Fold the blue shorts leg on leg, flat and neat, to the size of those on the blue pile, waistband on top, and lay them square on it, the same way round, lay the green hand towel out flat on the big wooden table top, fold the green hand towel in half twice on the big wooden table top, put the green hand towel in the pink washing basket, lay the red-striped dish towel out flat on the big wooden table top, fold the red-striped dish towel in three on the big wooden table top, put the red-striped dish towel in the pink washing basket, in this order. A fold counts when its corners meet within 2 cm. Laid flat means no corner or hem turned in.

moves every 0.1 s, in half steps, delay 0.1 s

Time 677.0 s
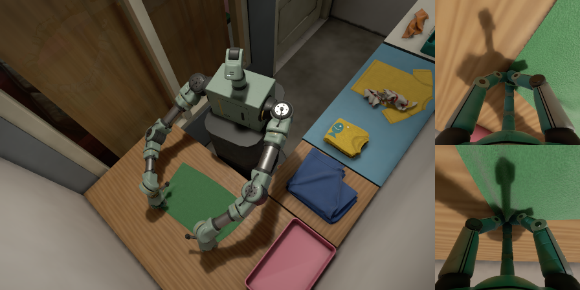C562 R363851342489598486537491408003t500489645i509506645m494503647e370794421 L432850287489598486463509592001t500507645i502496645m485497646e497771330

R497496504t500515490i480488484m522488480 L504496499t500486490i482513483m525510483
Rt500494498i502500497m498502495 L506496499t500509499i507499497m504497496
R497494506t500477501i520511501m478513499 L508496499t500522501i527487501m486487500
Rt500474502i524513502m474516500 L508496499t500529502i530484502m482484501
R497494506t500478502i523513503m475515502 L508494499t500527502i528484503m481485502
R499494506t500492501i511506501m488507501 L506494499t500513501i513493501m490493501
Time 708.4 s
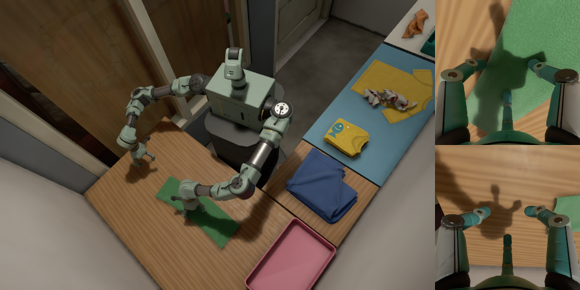C562 R343829404500600500538499407068t500458647i536521647m464521647e350777474 L410850333488598484460510591080t500548646i542476647m458476646e484768337

hold
hold
Lm500499501
L502502500
L502504500
hold
Lt500501501
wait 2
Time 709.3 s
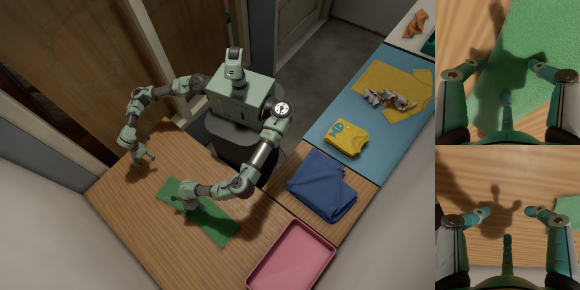C562 R343829404500600500538499408068t500458647i536521647m464521647e350777474 L410850333488598484460510591080t500548647i542476647m458476647e484768337

Lt500495500i496502500m504502500
L504504501
L504506501i496502500m504503500
L506506503t500495500i496503500m504503500
Lt500495500i496503500m504503500
Lt500495500i496503500m504503500
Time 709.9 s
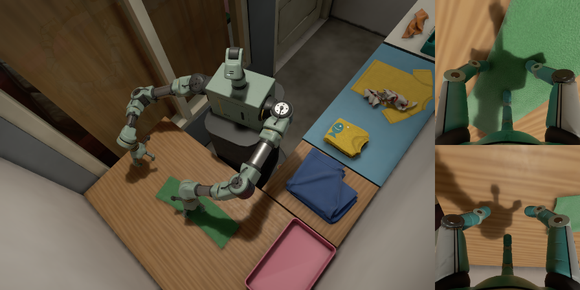C562 R343829404500600500538499408068t500458647i536521647m464521647e350777474 L410850334488598484460510591070t500542647i536479647m462477646e484768337

L506504503t500495500i495502500m504503500
L506506503t500495500i495502500m504503500
L506506503t500495500i495502500m503504500
L506506503t500495500i495503500m503504501
L508506503t500494500i495503500
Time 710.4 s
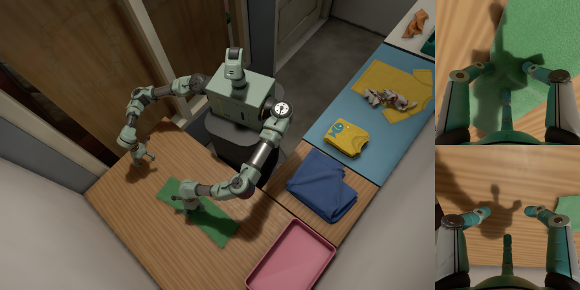C562 R343829404500600500538499408068t500458647i536521647m464521647e350777474 L411850334487598484460510591059t500537647i530482647m466478646e484768337

Lt500494500i495503500m503504500
L507506505t500494500i495503500m504504500
Lt500495500i495503500
L505506505t500495500i495503500m503504500
L506506503t500495500i495503500m503504500
